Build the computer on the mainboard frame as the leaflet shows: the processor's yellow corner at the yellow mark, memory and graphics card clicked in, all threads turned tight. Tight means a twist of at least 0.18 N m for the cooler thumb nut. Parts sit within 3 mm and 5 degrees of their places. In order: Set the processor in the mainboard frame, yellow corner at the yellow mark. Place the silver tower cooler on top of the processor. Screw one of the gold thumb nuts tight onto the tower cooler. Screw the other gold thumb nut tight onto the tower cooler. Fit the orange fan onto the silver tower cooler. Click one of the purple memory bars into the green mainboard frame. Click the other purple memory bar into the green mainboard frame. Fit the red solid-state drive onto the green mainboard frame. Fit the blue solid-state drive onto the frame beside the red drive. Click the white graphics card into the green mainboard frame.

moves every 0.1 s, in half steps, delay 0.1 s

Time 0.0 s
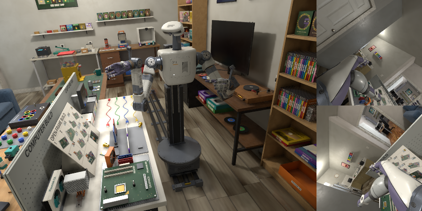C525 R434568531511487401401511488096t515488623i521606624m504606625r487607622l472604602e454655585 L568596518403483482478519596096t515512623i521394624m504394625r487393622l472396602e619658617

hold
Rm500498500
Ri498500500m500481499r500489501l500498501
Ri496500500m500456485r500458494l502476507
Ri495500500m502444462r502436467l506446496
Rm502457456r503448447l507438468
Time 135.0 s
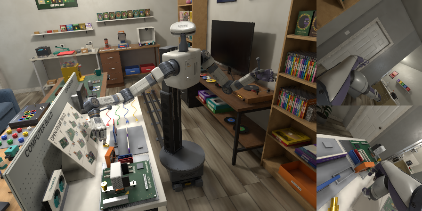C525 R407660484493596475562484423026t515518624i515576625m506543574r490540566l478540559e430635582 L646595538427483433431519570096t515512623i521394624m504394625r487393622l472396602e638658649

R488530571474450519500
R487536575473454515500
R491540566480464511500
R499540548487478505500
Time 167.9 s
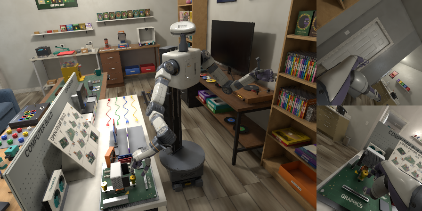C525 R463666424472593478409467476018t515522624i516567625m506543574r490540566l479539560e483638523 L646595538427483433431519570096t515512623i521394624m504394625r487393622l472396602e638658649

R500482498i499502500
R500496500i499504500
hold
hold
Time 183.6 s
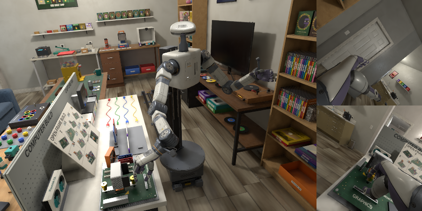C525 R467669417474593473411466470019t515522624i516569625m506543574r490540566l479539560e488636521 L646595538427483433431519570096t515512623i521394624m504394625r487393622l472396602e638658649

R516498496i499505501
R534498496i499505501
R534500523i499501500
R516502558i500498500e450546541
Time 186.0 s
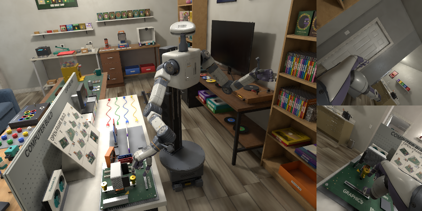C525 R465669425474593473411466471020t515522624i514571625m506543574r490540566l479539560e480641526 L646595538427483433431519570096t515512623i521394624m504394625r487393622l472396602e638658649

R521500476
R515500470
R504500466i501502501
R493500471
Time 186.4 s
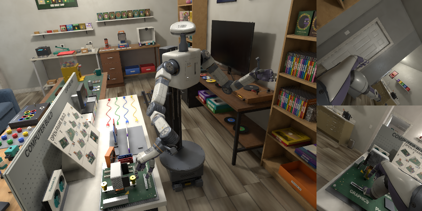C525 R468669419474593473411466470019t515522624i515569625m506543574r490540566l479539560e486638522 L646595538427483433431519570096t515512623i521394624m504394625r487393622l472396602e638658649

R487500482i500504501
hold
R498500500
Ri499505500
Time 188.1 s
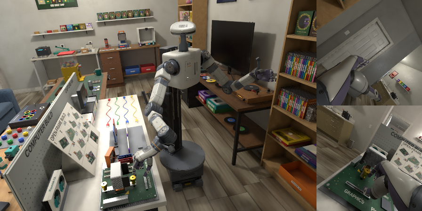C525 R466669424474593473411466471020t515522624i514571625m506543574r490540566l479539560e480640526 L646595538427483433431519570096t515512623i521394624m504394625r487393622l472396602e638658649

R510502467
R496502468
R500500473i500503500
R518500481i500504500
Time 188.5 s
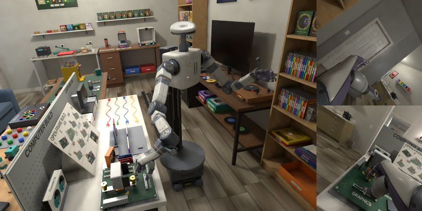C525 R468669417474593473411466470020t515522624i515570625m506543574r490540566l479539560e487636521 L646595538427483433431519570096t515512623i521394624m504394625r487393622l472396602e638658649

R534500504
R529500542i500500501
R497500564i499499500
R459500553
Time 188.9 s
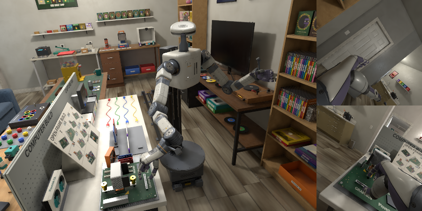C525 R472669423474593473411466470021t515522624i515572626m506543574r490540566l479539560e484641525 L646596538427483433431519570096t515512623i521394624m504394625r487393622l472396602e638658649

R446498523i500499500
R464500494
R491500480
R514500480
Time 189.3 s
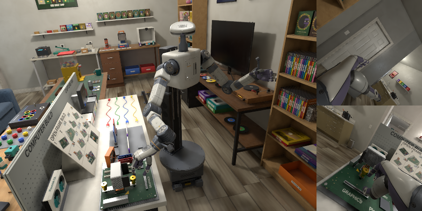C525 R464669425474593473411466470020t515522624i515571626m506543574r490540566l479539560e479641526 L646595538427483433431519570096t515512623i521394624m504394625r487393622l472396602e638658649

R524500480
R520502472i501501500
R508502467
R496500468
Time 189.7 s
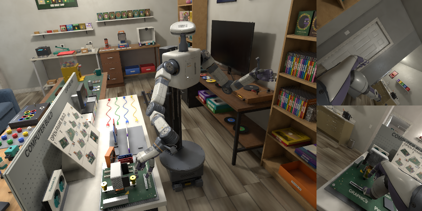C525 R468669420474593473411466470019t515522624i515569625m506543574r490540566l479539560e485638523 L646595538427483433431519570096t515512623i521394624m504394625r487393622l472396602e638658649

R490500478i500504500
R491500490
hold
Ri499504500
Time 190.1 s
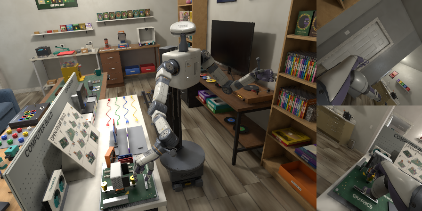C525 R467669417474593473411466470020t515522624i516570625m506544574r490540566l479539560e487636521 L646595538427483433431519570096t515512623i521394624m504394625r487393622l472396602e638658649

Ri499505501
R500500500
R515500494i499505501
R534500494
R534500523i499501500
R516500558i500498500e448546539
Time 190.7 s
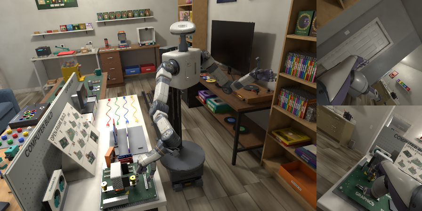C525 R472669418474593473411466470022t515522624i515574626m506544574r490540566l479539560e490637521 L646595538427483433431519570096t515512623i521394624m504394625r487393622l472396602e638658649

R478500563i500497500
R448498539
R452500507
R478502485
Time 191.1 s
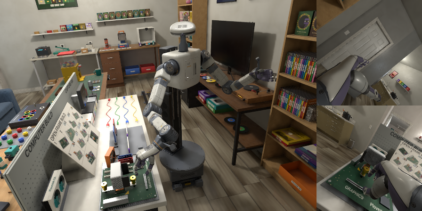C525 R465669426474593473411466470021t515522624i515572626m506543574r490540566l479539560e478642527 L645595538427483434431519570096t515512623i521394624m504394625r487393622l472396602e638658649

R505500478
R519498483
R521500478
R517500469i501501500
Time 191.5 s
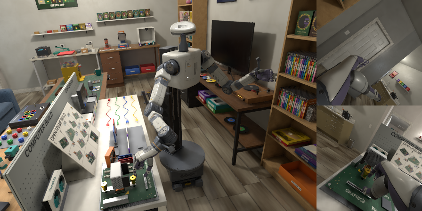C525 R467669423474593473411466471019t515522624i514569625m506543574r490540566l479539560e482640524 L646595538427483433431519570096t515512623i521394624m504394625r487393622l472396602e638658649

R504500466
R495500470
R507500478i500503500
R530500489
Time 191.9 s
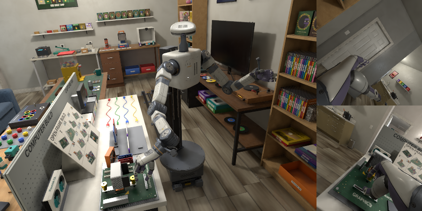C525 R468669417474593473411466470020t515522624i515571625m506543574r490540566l479539560e488635520 L646595538427483433431519570096t515512623i521394624m504394625r487393622l472396602e638658649

R532500523
R517502560i499500500
R478500563
R448498539
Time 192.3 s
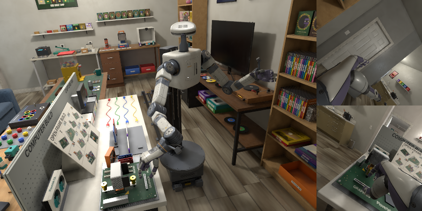C525 R471669425474593473411466470021t515522624i515572625m506543574r490540566l479539560e482642526 L646595538427483434431519570096t515512623i521394624m504394625r487393622l472396602e638658649

R452498506i500499500
R478502485
R505502478
R519500483
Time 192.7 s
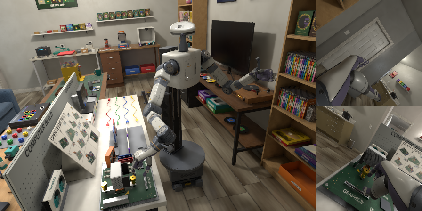C525 R465669425474593473411466470020t515522624i514571625m506543574r490540566l479539560e479641527 L646595538427483433431519570096t515512623i521394624m504394625r487393622l472396602e638658649

R521500478
R519500467i501500500
R504500464
R493500471
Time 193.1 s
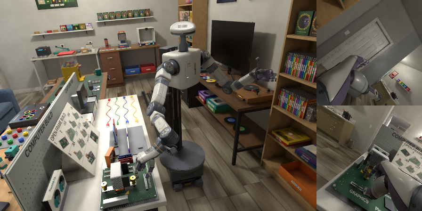C525 R468669419474593473411466470019t515522624i515570625m506543574r490540566l479539560e486638522 L646595538427483433431519570096t515512623i521394624m504394625r487393622l472396602e638658649

R490500484i500503500
hold
Ri500505501
hold
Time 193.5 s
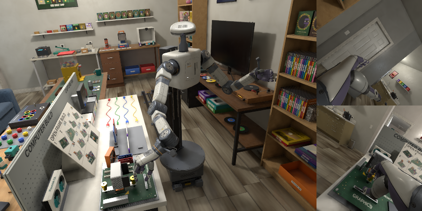C525 R467669417474593473411466470019t515522624i516570625m506543574r490540566l479539560e487636520 L646595538427483433431519570096t515512623i521394624m504394625r487393622l472396602e638658649

Ri499505501
R506500499i499505501
R525500492
R534500506i499504500
R529500542i499498499
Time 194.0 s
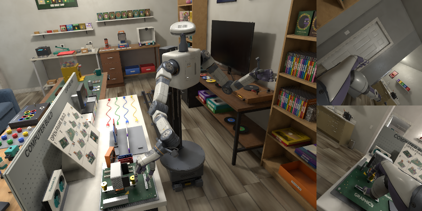C525 R470669417474593473411466470022t515522624i515574626m506543574r490540566l479539560e489635520 L645595538427483433431519570096t515512623i521394624m504394625r487393622l472396602e638658649

R497502564i500497499e435544545
R459500551
R446498522
R464500494
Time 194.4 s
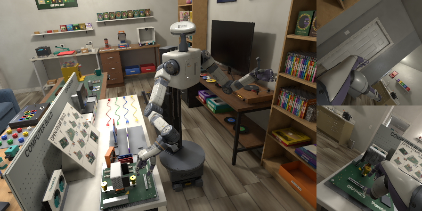C525 R466669426474593473411466470021t515522624i515572625m506543574r490540566l479539560e478642527 L645595538427483434431519570096t515512623i521394624m504394625r487393622l472396602e638658649

R493502481
R514500480
R522500482
R520500472
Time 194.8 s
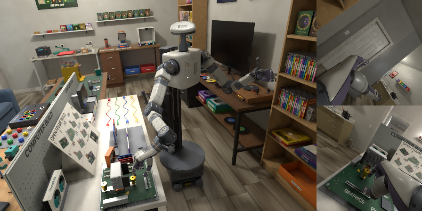C525 R466669424474593473411466471020t515522624i514570625m506543574r490540566l479539560e481640525 L646595539427483434431519570096t515512623i521394624m504394625r487393622l472396602e638658649

R510500467i501501501
R498500467
R500500473i500503501
R520500481
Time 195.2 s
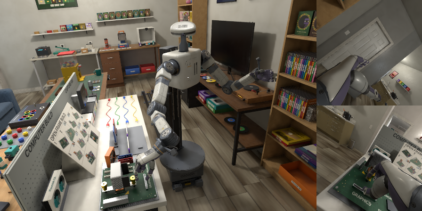C525 R468669418474593473411466470019t515522624i516570625m506543574r490540566l479539560e486637522 L646595538427483433431519570096t515512623i521394624m504394625r487393622l472396602e638658649

R533500502
R527500543
R497502564
R459500553i499499500
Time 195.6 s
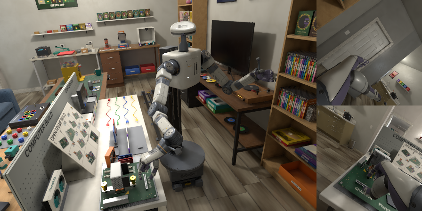C525 R472669423474593473411466470021t515522624i515572626m506543574r490540566l479539560e484641525 L646596538427483433431519570096t515512623i521394624m504394625r487393622l472396602e638658649

R448498523
R464498494
R493502481
R514500480
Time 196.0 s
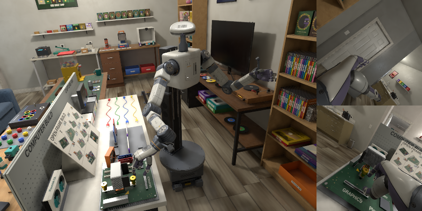C525 R465669425474593473411466470020t515522624i514571626m506543574r490540566l479539560e479641526 L646595538427483433431519570096t515512623i521394624m504394625r487393622l472396602e638658649

R520500483
R520500472i501500500
R510500467
R498502466i501503500
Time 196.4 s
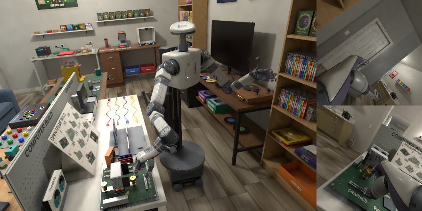C525 R468669421474593473411466471019t515522624i515569625m506543574r490540566l479539560e483639524 L646595538427483433431519570096t515512623i521394624m504394625r487393622l472396602e638658649

R490502476
Ri500504500
hold
hold
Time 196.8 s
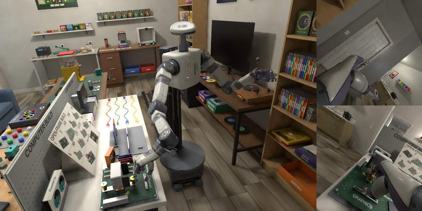C525 R467669417474593473411466470020t515522624i516570625m506544574r490540566l479539560e487636520 L646595538427483433431519570096t515512623i521394624m504394625r487393622l472396602e638658649

Ri499504500
R500498500
R516498496
R534498494
R534502523i499501500
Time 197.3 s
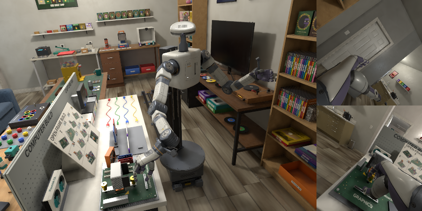C525 R470669417474593473411466470021t515522624i515573625m506543574r490540566l479539560e489635520 L645595538427483433431519570096t515512623i521394624m504394625r487393622l472396602e638658649

R518502557i499498500
R478502563i500498500e428538544
R448498539
R452498506
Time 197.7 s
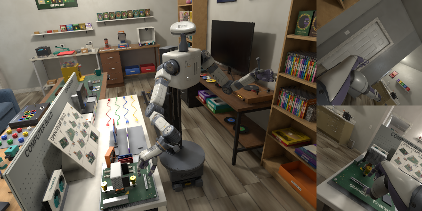C525 R467669426474592473411466470021t515522624i515572625m506543574r490540566l479539560e479642527 L646595538427483434431519570096t515512623i521394624m504394625r487393622l472396602e638658649

R478500485
R505500478
R519500483
R522500480
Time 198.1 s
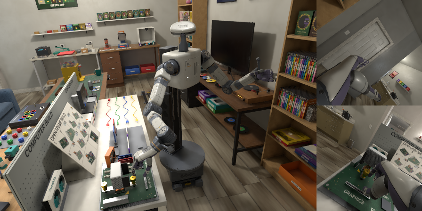C525 R465669424473593474410466471022t515522624i514574625m506543574r490540566l479539560e480640525 L646595538427483434431519570096t515512623i521394624m504394625r487393622l472396602e638658649

R519500469i501497500
R512500458i502497500
R507500451i502498501
R510506467i501501501
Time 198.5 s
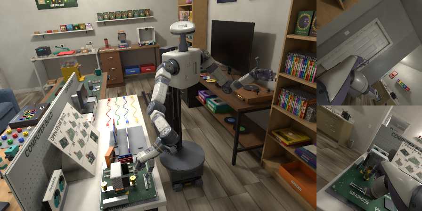C525 R468669420474593473410466471019t515522624i515569625m506543574r490540566l479539560e485638522 L646595539427483433431519570096t515512623i521394624m504394625r487393622l472396602e638658649

R530502487i500502501
R531496527i499501500
R515498562
R478502561
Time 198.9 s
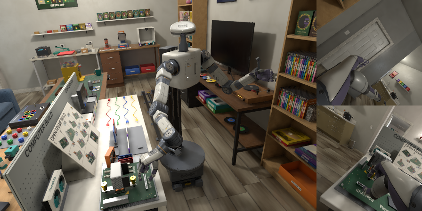C525 R472669422474593473411466470020t515522624i515571626m506543574r490540566l479539560e485640523 L646595538427483433431519570096t515512623i521394624m504394625r487393622l472396602e638658649

R449502535
R452500506
R476500487
R505500480
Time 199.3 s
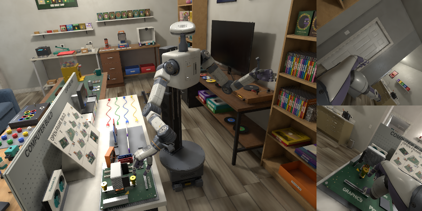C525 R465669425474593473411466470020t515522624i515571626m506543574r490540566l479539560e478641527 L645595538427483433431519570096t515512623i521394624m504394625r487393622l472396602e638658649

R519500483
R521500478i501501500
R519500469
R510498458
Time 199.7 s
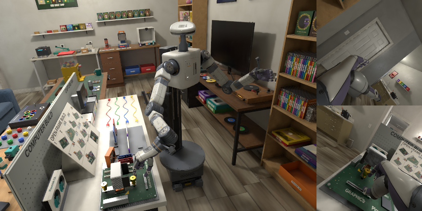C525 R467669424473593474410466472020t515522624i514570625m506543574r490540566l479539560e484639524 L645595539427483434431519570096t515512623i521394624m504394625r487393622l472396602e638658649

R499500455
R492506475
hold
R497496503
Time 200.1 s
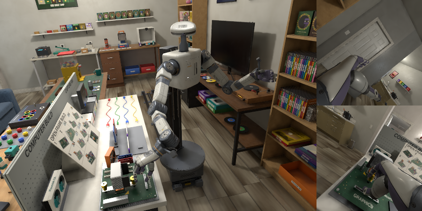C525 R467670417474593473411466470020t515522624i516570625m506543574r490540566l479539560e487635520 L646595538427483433431519570096t515512623i521394624m504394625r487393622l472396602e638658649

hold
Ri499502500
R508500498
R527500493
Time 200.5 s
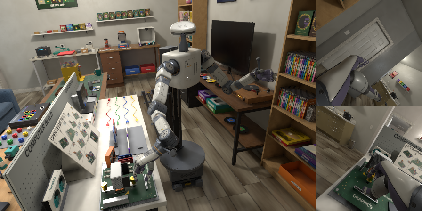C525 R467669417474593473411466470020t515522624i515571625m506543574r490540566l479539560e487635520 L646595538427483433431519570096t515512623i521394624m504394625r487393622l472396602e638658649

R537500507i499502500
R529500542i499500500
R497502564e435544545
R459500551i500499500e429524538
